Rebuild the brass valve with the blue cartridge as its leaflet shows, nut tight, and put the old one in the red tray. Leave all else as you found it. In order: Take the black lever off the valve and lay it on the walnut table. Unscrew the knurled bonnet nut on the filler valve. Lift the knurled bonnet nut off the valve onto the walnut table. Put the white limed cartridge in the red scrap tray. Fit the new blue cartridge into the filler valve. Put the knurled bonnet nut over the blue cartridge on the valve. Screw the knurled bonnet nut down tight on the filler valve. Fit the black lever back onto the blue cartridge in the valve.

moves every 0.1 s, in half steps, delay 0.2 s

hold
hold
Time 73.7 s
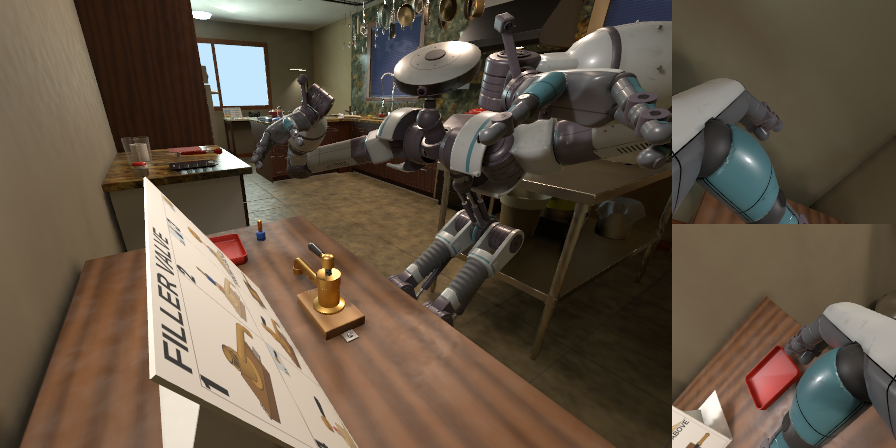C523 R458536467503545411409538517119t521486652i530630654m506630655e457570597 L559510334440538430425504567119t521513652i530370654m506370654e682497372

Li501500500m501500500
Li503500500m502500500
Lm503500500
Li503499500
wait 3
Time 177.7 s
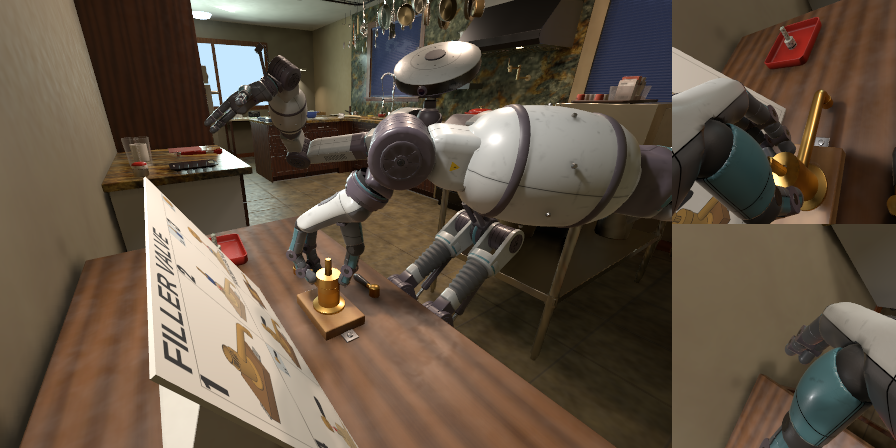C523 R418512486476537411420544540119t521486652i530630654m506630655e458560605 L495572366500600499589500455035t522470653i534414655m508414654e628530342

L498498501502604499500t502473492e394492499
L498498501501608497500
L498498501501610497500e381490509
L498498501501612497500e383480515
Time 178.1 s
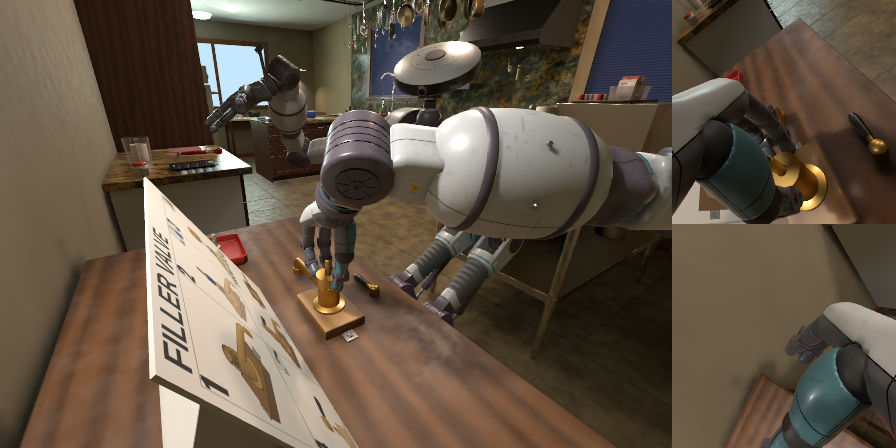C523 R418512486475537411420544540119t521486652i530630654m506630655e458560604 L495572366499600500542500409035t522469653i534414654m508414654e613530341

L498496501499612496500
L498496501498610497500e397482522
L498496501498588497500
L500496500498558497500e455468515
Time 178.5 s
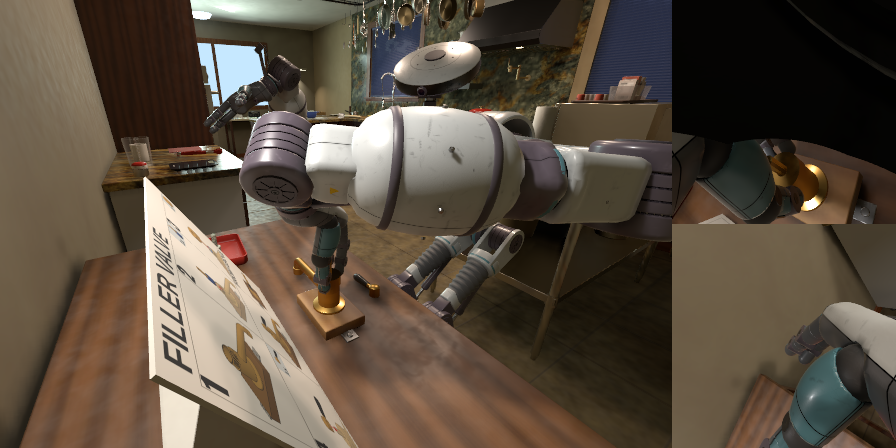C523 R417512486475537411420544540119t521486652i530630654m506630655e458560604 L494572366498600501466500406035t523470653i534414655m508414654e591528343

L502498499498530497500t493472492i498517496
L502496499496514498500e492478506
Lt490473492
hold
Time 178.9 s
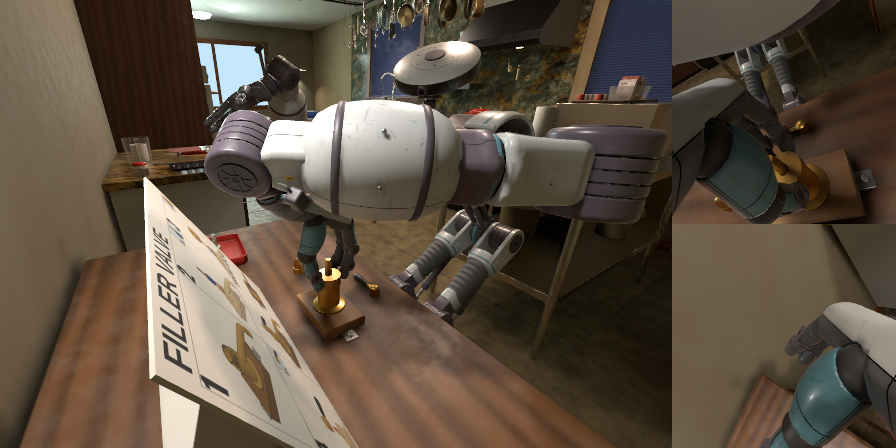C523 R417512486476537410420544540119t521486652i530630654m506630655e458560604 L494572366499600501429500430034t529469653i534413655m507416654e581523346

Lt492478493i498514496m501508497
Lt496491498i499506499m501503499
Lt501500500i500499500m501500500
L502498499m500499500
Lt500501500i500499500
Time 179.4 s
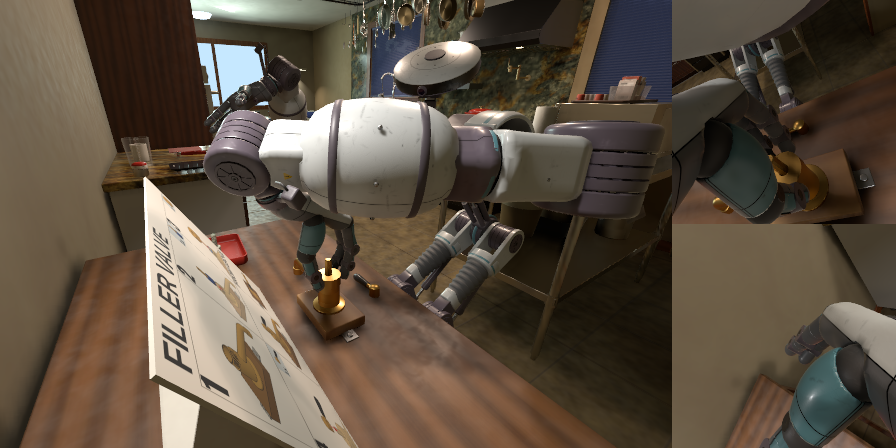C523 R417512486476537410420544540119t521486652i530630654m506630655e458560605 L494572366500600500428500430034t529469653i534413655m507415654e581523347

Li500499500m499500500
Lt499502500i500497500m500499500
Lt497505500i500495500m500495500
Lt494506500i500497500m502494500
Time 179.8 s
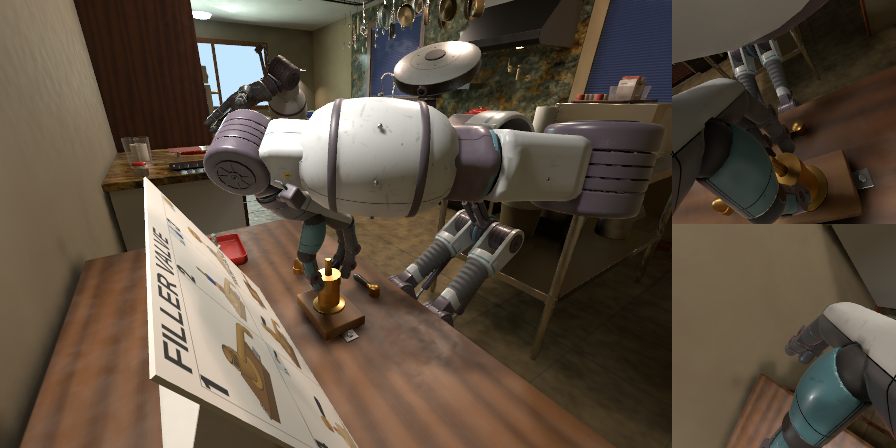C523 R417512486476537410420544540119t521486652i530630654m506630655e458560605 L494572366500600500427500431039t530471653i534411655m507413654e580523347

Lt494504500
L500498500t495501500m502499500
L500476500e501476504
L500448500500498500500t498498500i499502500e501448509
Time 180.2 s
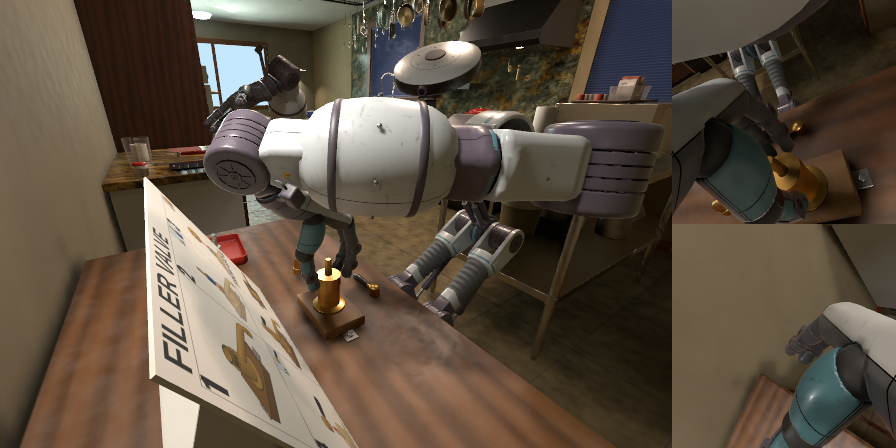C523 R417512486476537410420544540119t521486652i530630654m506630655e458560605 L494572366500600500427500431049t524476653i534408655m508407654e580522347

L500436500500482500500t499495500i499506500m500503500e510444508
L501446502500462500500t499495500m500504500e524466501
L502462499500440500500t499495500i500506500m500504501e541486492
L502470499500428500500t500496500m500504500e557492489
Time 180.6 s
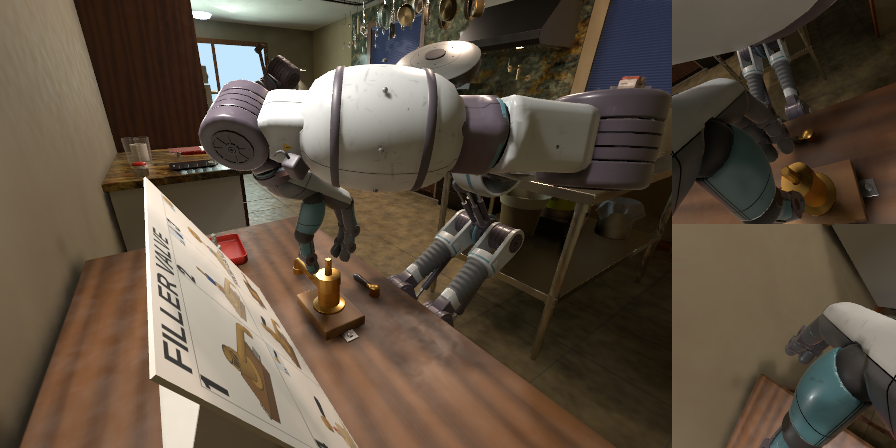C523 R417512487476537410420544540119t521486652i530630654m506630655e458559605 L494562366500600500433500426043t522473653i533411655m509409654e581515348

L509478503500420500500t500501500i500501500m500501500e578500484
L521482510501420502500t500495499i500503499m500503499e593508481
L534488518501420502500t500499500i500501500m500501500e608530479
L545494525501420502500t500499500i500501500e627542481
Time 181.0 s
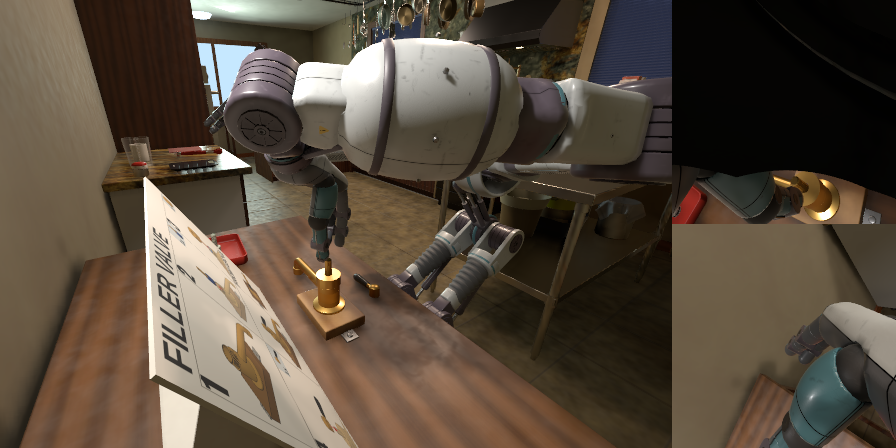C523 R417512486476537410420544540119t521486652i530630654m506630655e458560605 L495557366501600499477499403036t521470653i533415655m509413654e591512346

L552502528501418502500t500494499i500503500m500503500e632556485
L554500527502418503500t500501500i500499500m500502500
L554502527502420503500t500501500
L552500528501420502500
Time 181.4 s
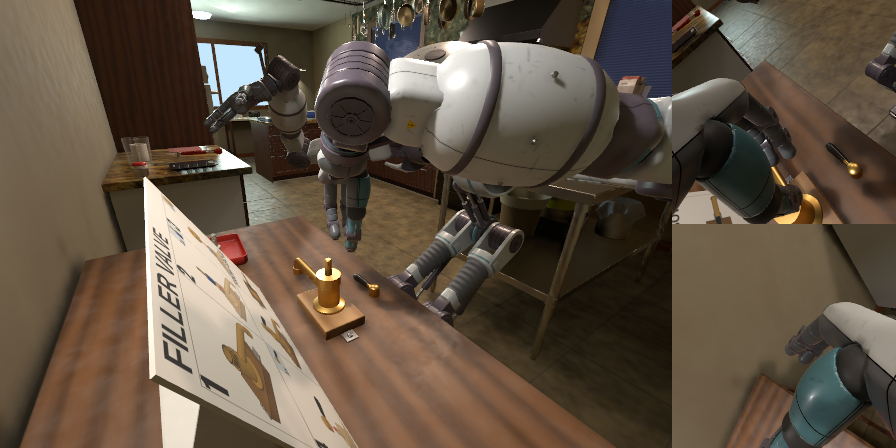C523 R417512486476537410420544540119t521486652i530630654m506630655e458560605 L504555371501600499533498406029t521466653i533418655m509415654e614519343

L548504528501420502500
L544508526501420502500
L539514522499420503500
L535520520499418503500
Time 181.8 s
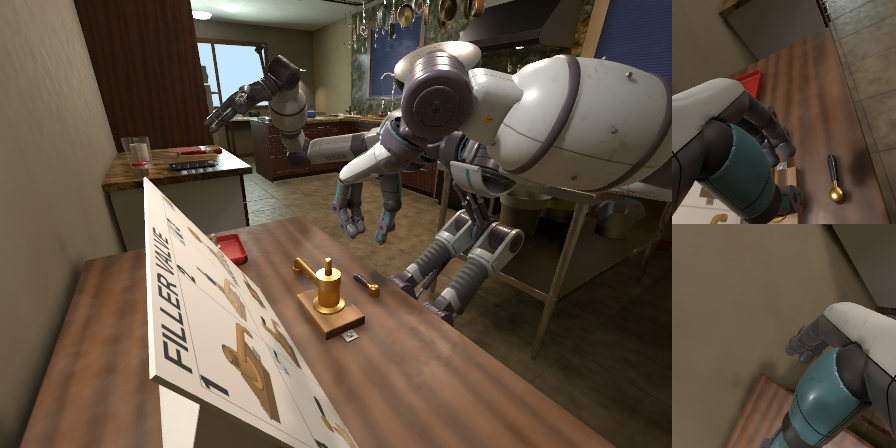C523 R418512487476537410420544540119t521486652i530630654m506630655e458560605 L514556377501600500579499438032t521468653i533416655m509416654e637527344

L530530516498418501500
L522540512500420500500
L514552507498420501500
L507560503498420501500
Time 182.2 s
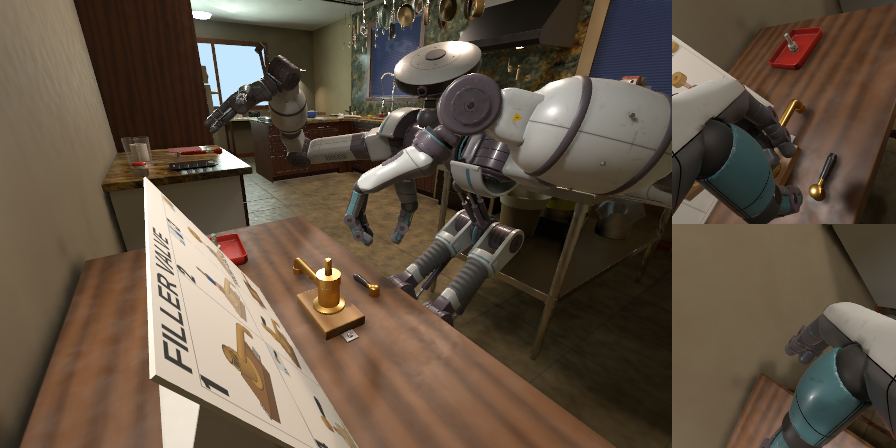C523 R418512486476537410420544540119t521486652i530630654m506630655e458560605 L520560380501600500600499490032t521468653i533416655m509416654e652533348

L503564501497420499500
L500562500497422499500
L498544501496444501500
hold
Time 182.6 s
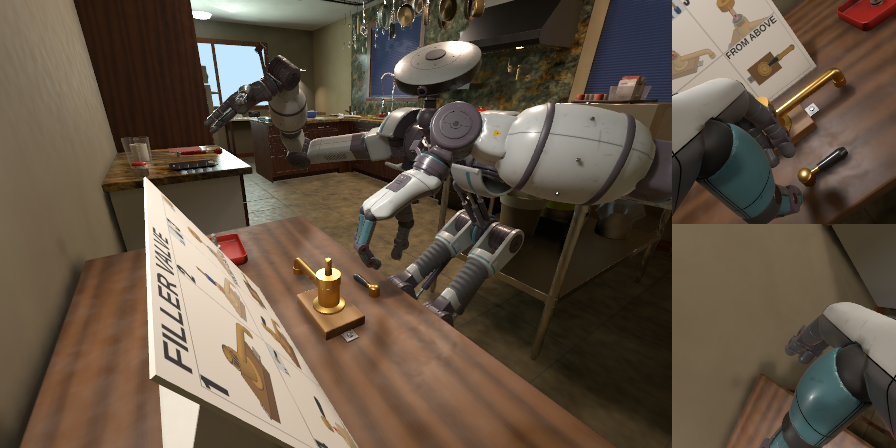C523 R418512486476537411420544540119t521486652i530630654m506630655e458560605 L522572381500600501589499545032t521468653i533416655m509416654e653534348

L500502500497494499500
L503500501
hold
hold
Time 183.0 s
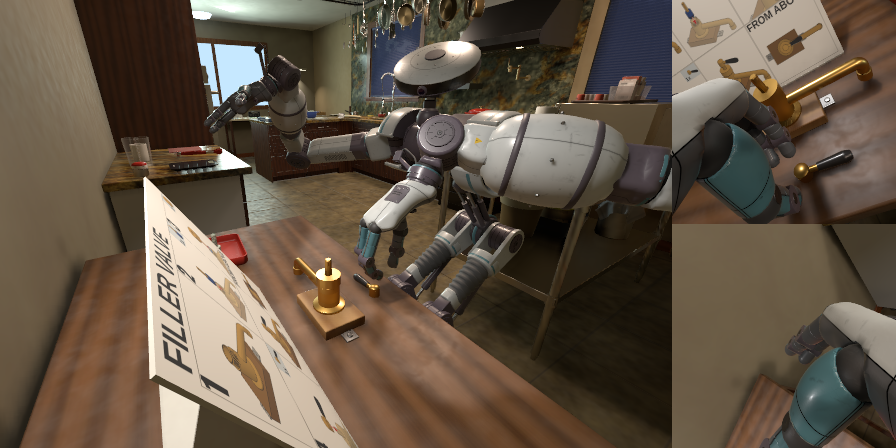C523 R418512486476537410420544540119t521486652i530630654m506630655e458560605 L521576381500600500580500560032t521468653i533416655m509416654e647534346

hold
L489518495500498500500
L478536493500494500500t500499500i500502500m500501500
L478544493t500500501i500501500m500500501
L482540495500496500500t500496499i500502499m500502499
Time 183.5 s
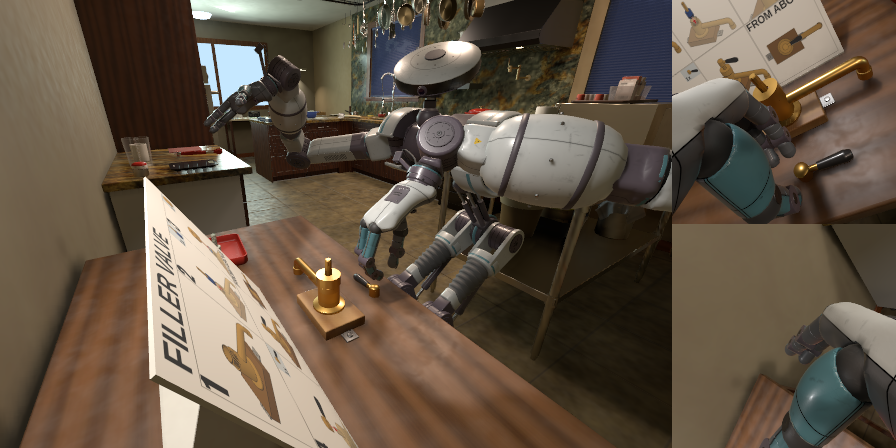C523 R418512486476537410420544540119t521486652i530630654m506630655e458560605 L521577381500600500580500561032t521468653i533416655m509416654e647534346

L493536497t500499500i500502500m500501500
L499532498t500498500i500501500
L500520500t500494499i500503500m500503500
Lt500500501i500501500m500501500
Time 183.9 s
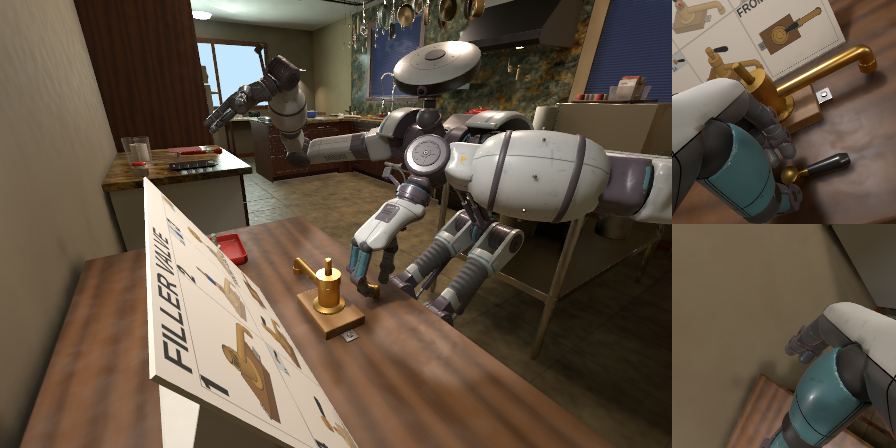C523 R417512486476537411420544540119t521486652i530630654m506630655e458560605 L517586380500600500578499563028t522466653i533418654m509417654e643535345

Lt500498500i500501500m500501500
L500500500t500494499i500503499m500503499
Lt500498500i500502500m500503500
Lt500496500i500504500m500504500
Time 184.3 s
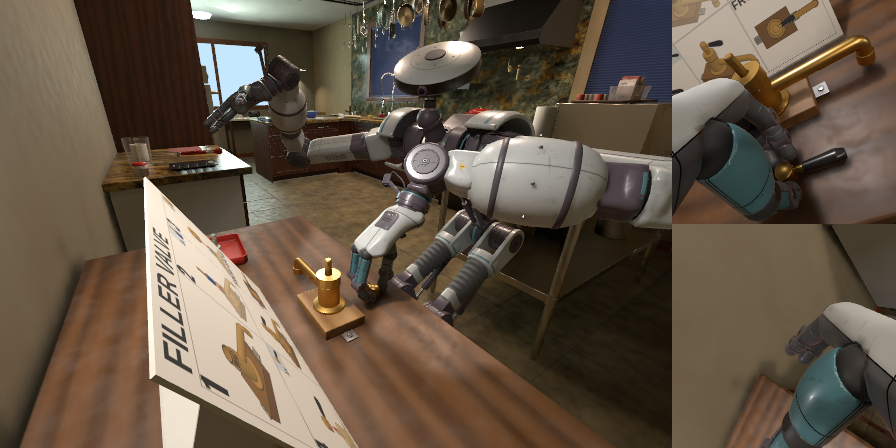C523 R417512486476537410420544540119t521486652i530630654m506630655e458560605 L517588380500600500578500563025t521464653i533420654m509419654e643535345

Lt500498501m500503501
Lt500496500i500504500m500504500
Lt500501500i500499500m500505500
Lm500505500
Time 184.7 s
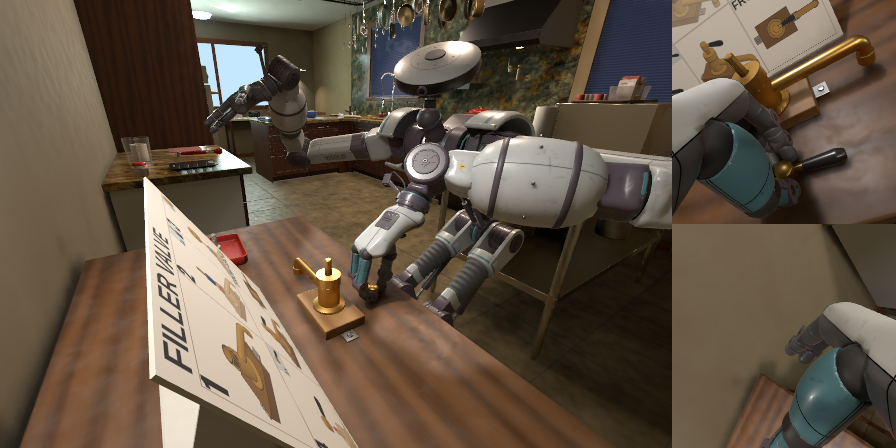C523 R418512486476537410420544540119t521486652i530630654m506630655e458560605 L517588380500600500578500563017t521460653i534423654m509423654e643535345

Lt500493498i500502499m500502499
Lt501486497i499506499m500502498
Lt500489497i500504499m500501498
Li499504499m500503498
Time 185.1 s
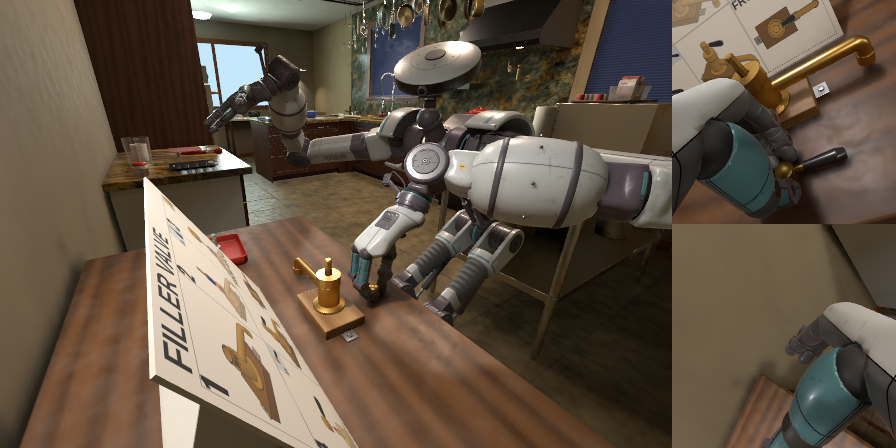C523 R417512486476537410420544540119t521486652i530630654m506630655e458560605 L517588380500600500578500563016t522461653i534423654m509426655e643535345

Lt501491497i499505498m499505498
Lt501490497i499506498m499506498
hold
Lm500505498
L500498500
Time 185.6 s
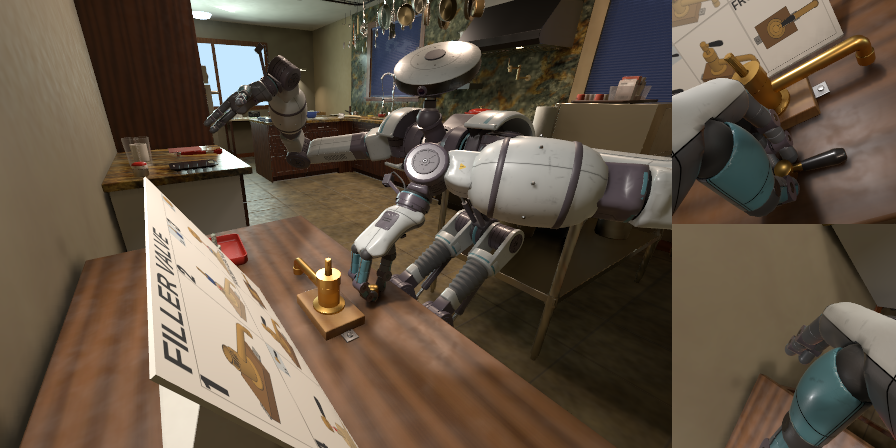C523 R417512486476537410420544540119t521486652i530630654m506630655e458560605 L517588380500600500578500563013t521458653i534423654m509425654e643535345

L500486500
L500470500
L500440500
L500416500
L498398501t501489497
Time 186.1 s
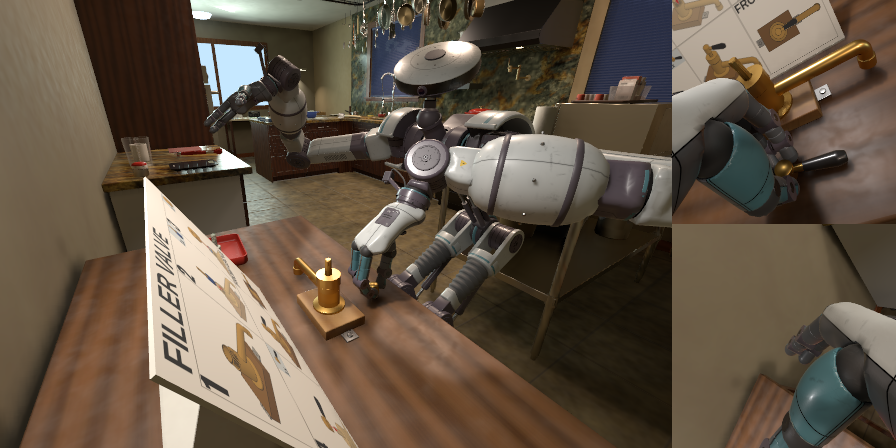C523 R417512486476537410420544540119t521486652i530630654m506630655e458560605 L517586380500600500578500563013t521458653i534424654m509425654e643535345

L494396499t501487496i499507498m500505498e484468498
L481398489500500500500t502485496i499508498m500506498e473464496
L463410477502500503500e466470496
L440440463504502507500i498508498e465480494
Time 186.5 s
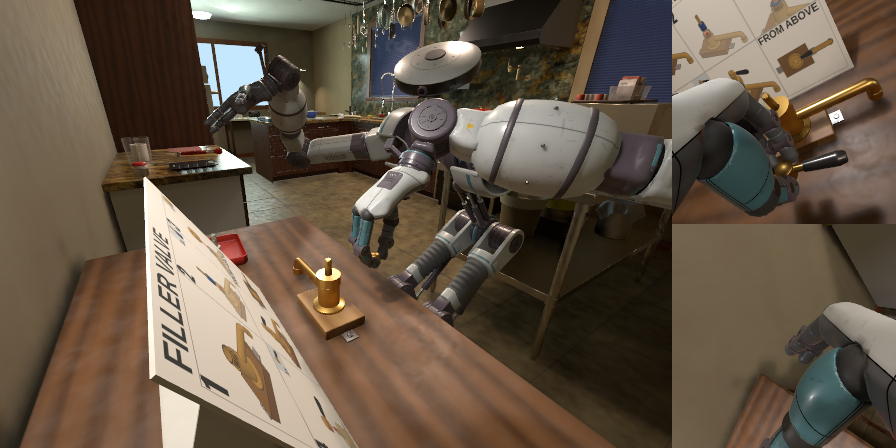C523 R418512486476537410420544540119t521486652i530630654m506630655e458560605 L517567380499600500578500563013t521458653i534424654m509425654e641531345

L422472451507504510500m499507497e465490494
L416494445508506512500e466494496
L423506448505504511500
L450518468503502508500
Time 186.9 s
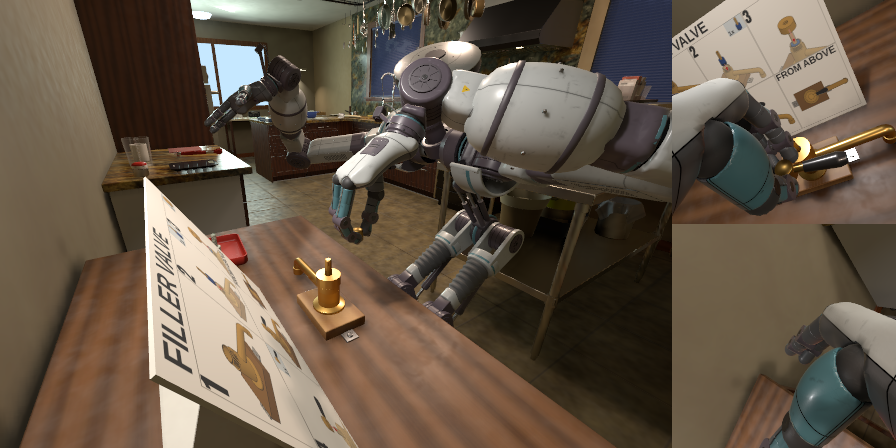C523 R418512487476537411420544540119t521486652i530630654m506630655e458560605 L506554373496600503579502562013t521457653i534424655m509425654e634526343

L478524488
L496518498
hold
hold
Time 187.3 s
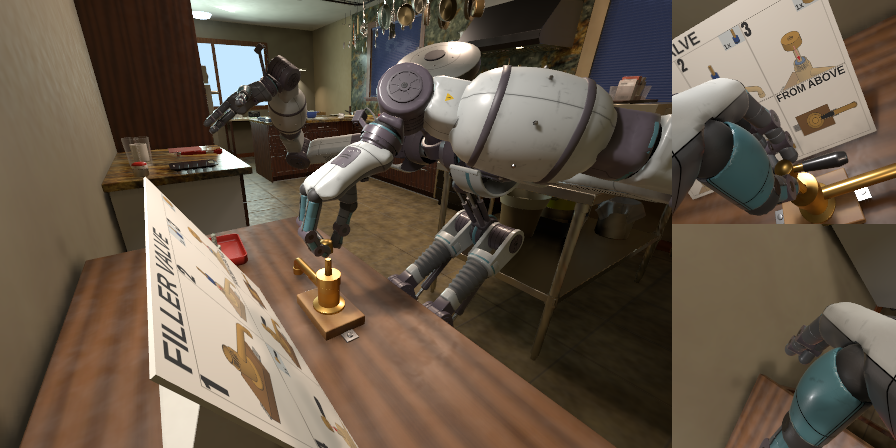C523 R417512486476537411420544540119t521486652i530630654m506630655e458560604 L495556366492599506580503560012t521457653i534424655m508425654e629526343

hold
L499506503500490500500
L502512506500482500500
L502516506500484500500
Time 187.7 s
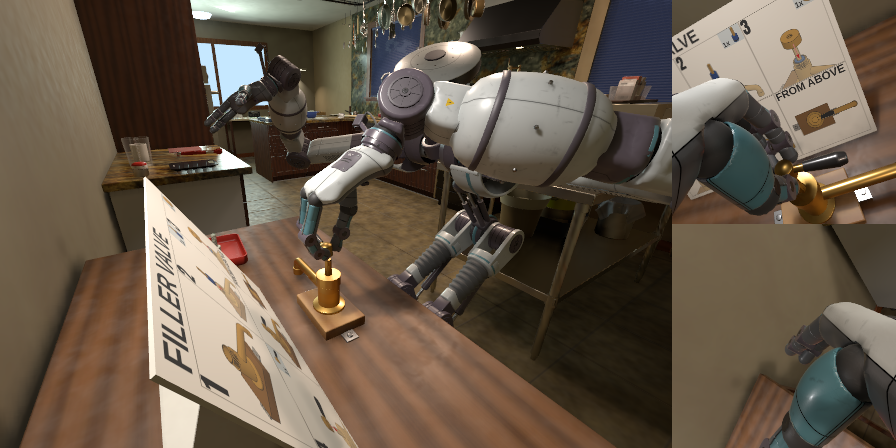C523 R417512486476537410420544540119t521486652i530630654m506630655e458560604 L495557366491599506580504560012t521457653i534424655m508425654e630527343

L499516503
L500510500
hold
hold
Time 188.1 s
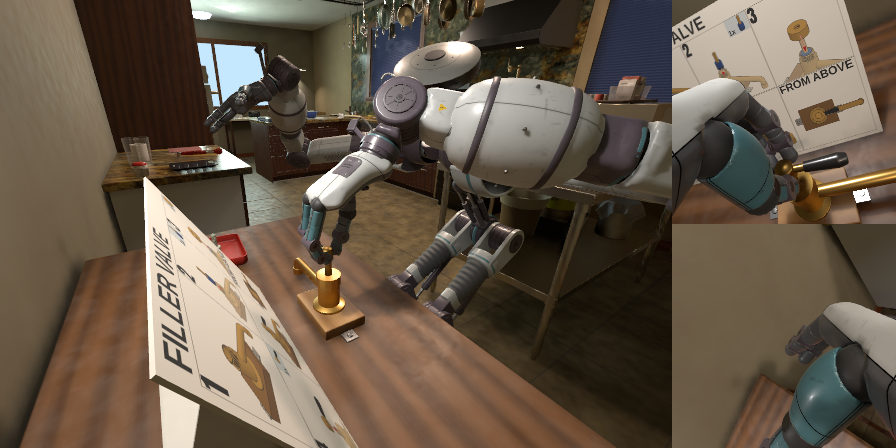C523 R417512487476537410420544540119t521486652i530630654m506630655e458560604 L495560367490599505574504568012t521457653i534423655m508426654e628527342

hold
L503506498504502507500
L505506497507502514500
L507506496508500516500
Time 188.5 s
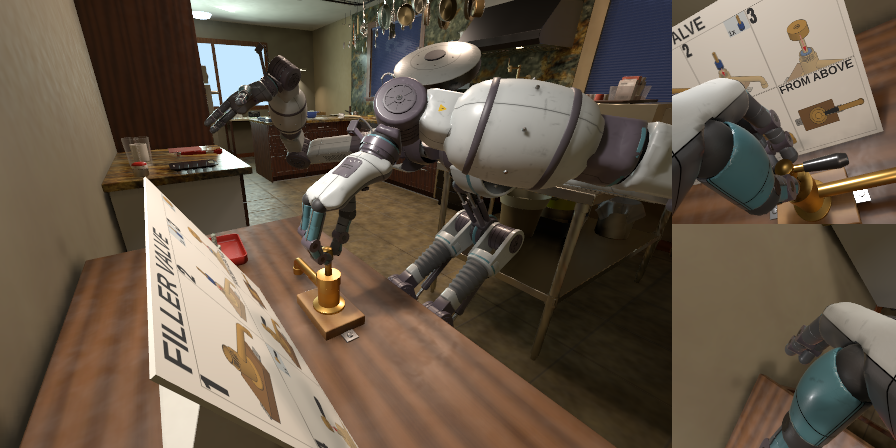C523 R418512487476537410420544540119t521486652i530630654m506630655e458560605 L495560367490599505574504568012t522457653i534423655m508426654e628527342

L507508496509500513500
L503508498506500508500t501486496i498510497m500506498
hold
hold
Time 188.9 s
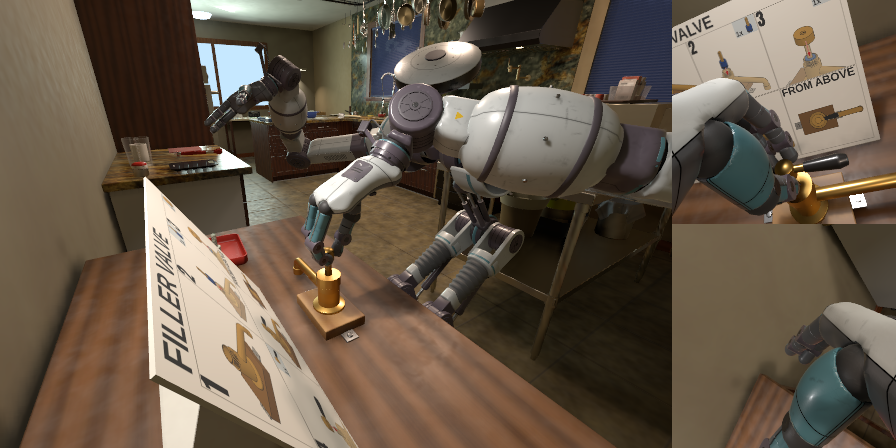C523 R418512486476537410420544540119t521486652i530630654m506630655e458560604 L496560366481598510573508567012t521457653i534423655m508425654e635530343

hold
L498504501500492500500
L498510501500486500500
L498514501500488500500
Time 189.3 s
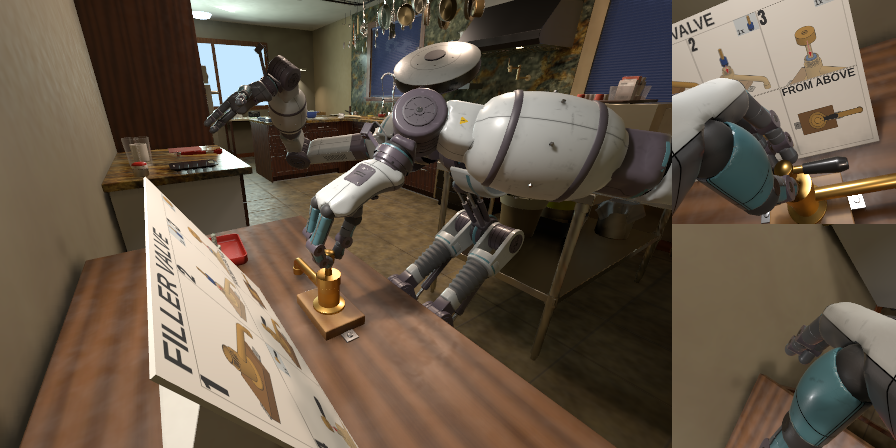C523 R417512486476537410420544540119t521486652i530630654m506630655e458560604 L496561366479597510573508568012t520457653i533424655m508425654e636530343

L498514501t503489497i499506498m500505498
Lt501496499i500502499m500502499
Lt500501500i500500499m500499500
Li499500500
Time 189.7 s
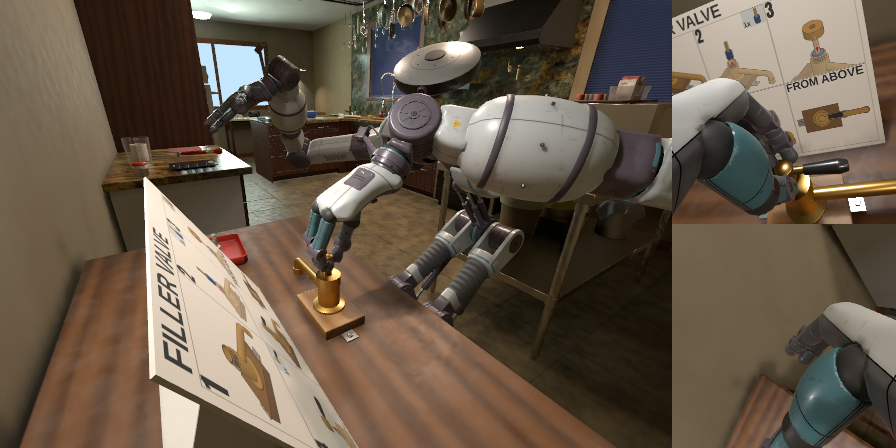C523 R417512486476537410420544540119t521486652i530630654m506630655e458560604 L496563366479597509568508573012t520457653i533424655m508425654e635530343

L500504500t500501500i499500500m500499500
Lt500501500i500499500m500499500
Lt500503500i500497500m500497500
Lt500504500i500497500m500496500
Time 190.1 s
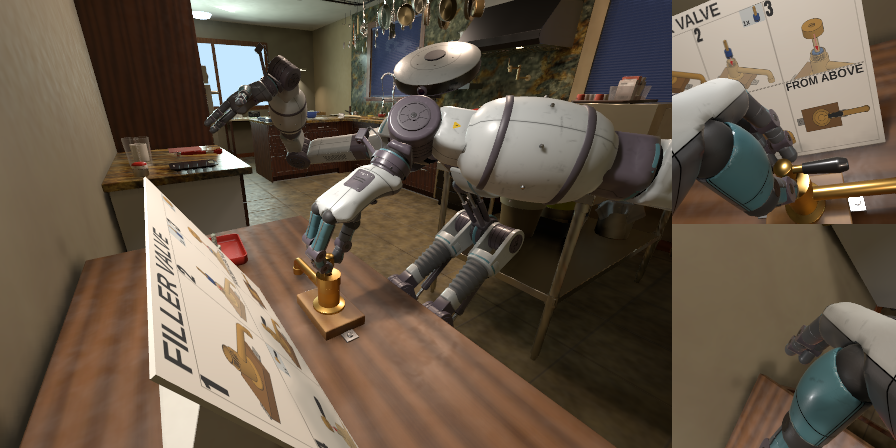C523 R417512486476537410420544540119t521486652i530630654m506630655e458560604 L496563366479597509568508573016t520459653i533422655m508424654e635531343

Lt500503500
Lt501502500m500499500
L500498500499502498500i500501500
L498484501495510489500m501501500
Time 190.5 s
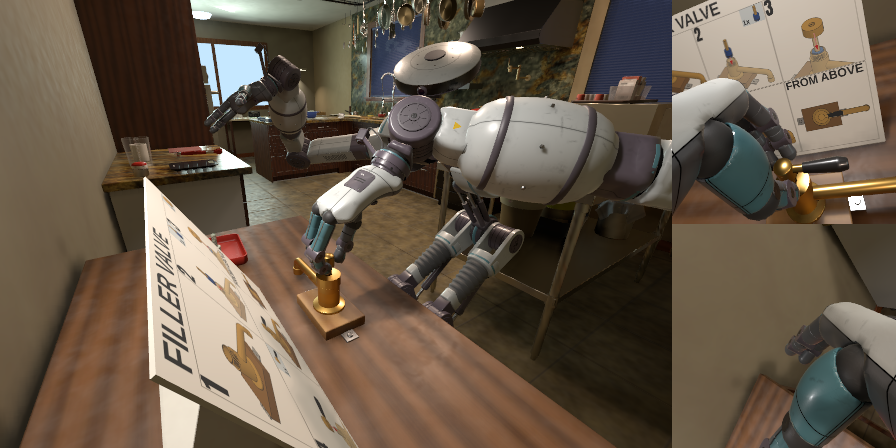C523 R417512486476537410420544540119t521486652i530630654m506630655e458560604 L496563366479597509568508573023t520463653i533419655m508420654e635531343

L494472502488518479500t501498500i501502500e460470498
L491468504486522471500t501496500i501505500m501504500
L491474504486520471500t501499500i500501500m500499500
L494486502490514481500t501495499i499503499m500502499
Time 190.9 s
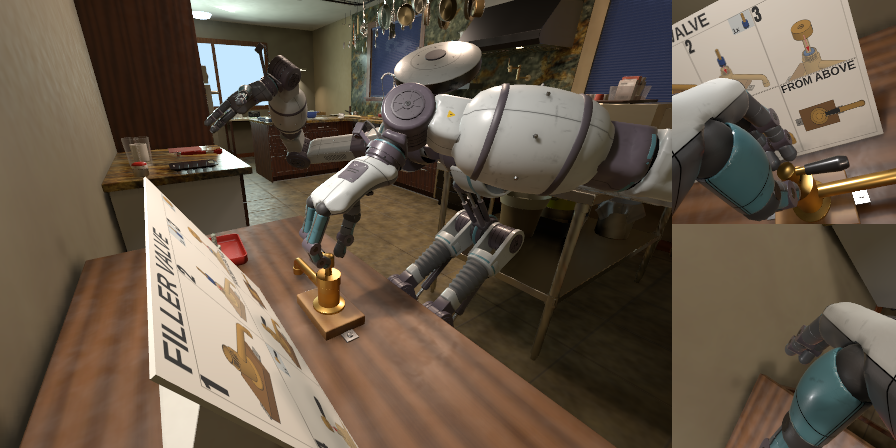C523 R418512486476537411420544540119t521486652i530630654m506630655e458560605 L495560366489599505575505566021t521462653i534421655m509421654e631528343

Lt500499500i500502500m500501500
L502500499i500502500m500501500
Lt500494498i500504499m500503499
Lt500501500i500501500m500500501
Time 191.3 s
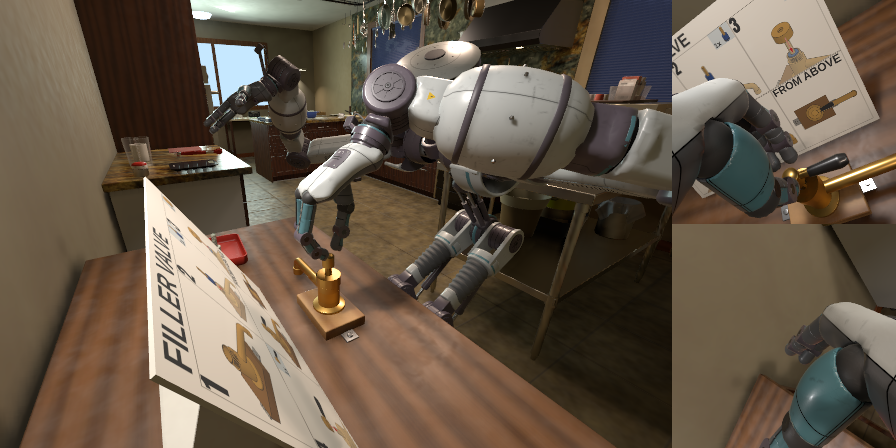C523 R417512486476537410420544540119t521486652i530630654m506630655e458560605 L495557367500600500580500560015t522459653i534424654m509423654e624524342

Lt500498501i500504501m500503501
Li500503501m500503501
Lt500497501i500505500m500505500
Lt500495500i500507500m500505500
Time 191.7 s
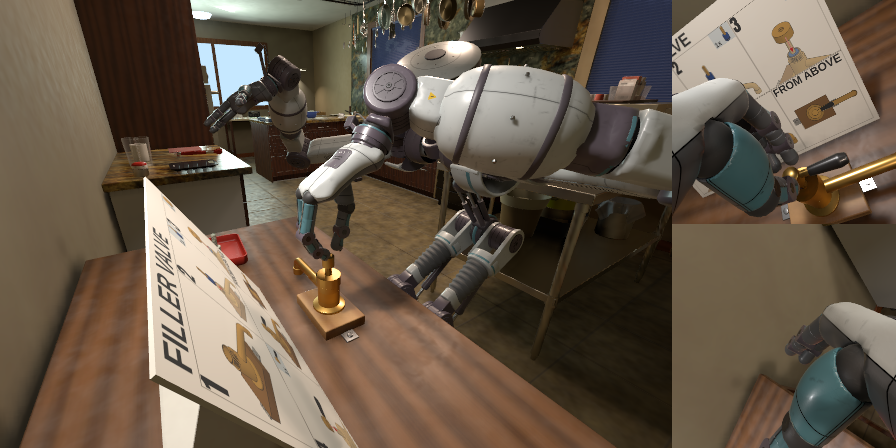C523 R417512486476537410420544540119t521486652i530630654m506630655e458559605 L495557367500600500580500560012t521458653i534427655m509424655e624524342

Lt500494500i500506500m500505500
Lt500494500m500505500
Lt500495500m500506500
Lt501492497i499505498m499505498
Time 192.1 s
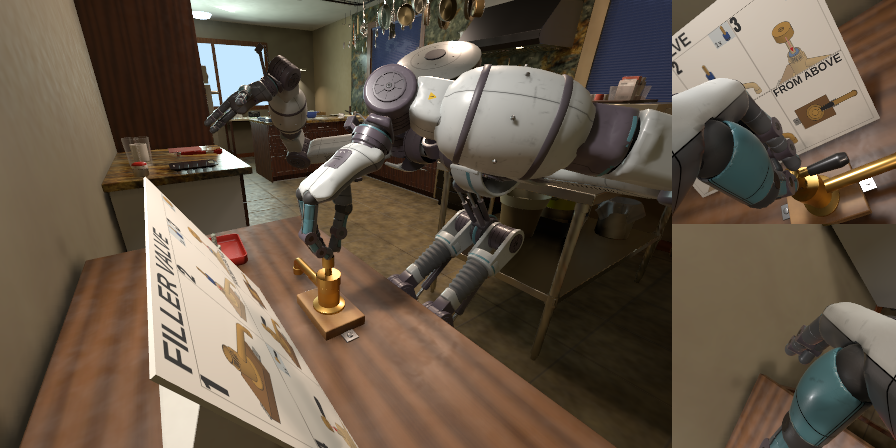C523 R418512486476537410420544540119t521486652i530630654m506630655e458560605 L495557367500600500580500560000t521452654i534434655m509430655e624524342

L501510502t502480492i498510496m499511495
L501518502t503475489i497513494m498513493
L500522500t504470486i496515493m499513493
L500528500t504470486i495519493m499513494
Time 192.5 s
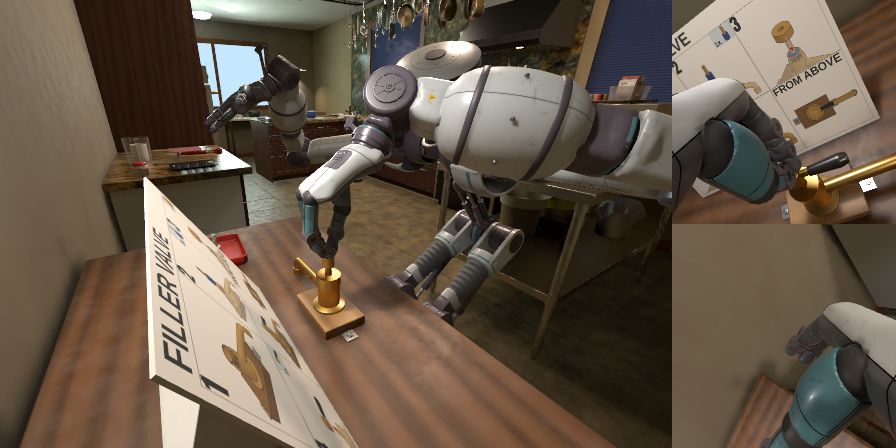C523 R418512486476537410420544540119t521486652i530630654m506630655e458559605 L495558367500600500580500560000t521446652i534436655m509436653e624524342

L500534500m499512494
L500538500t503475489i495516494m498509496
L498538501t502474488
Lt503474488i493511495m498510496
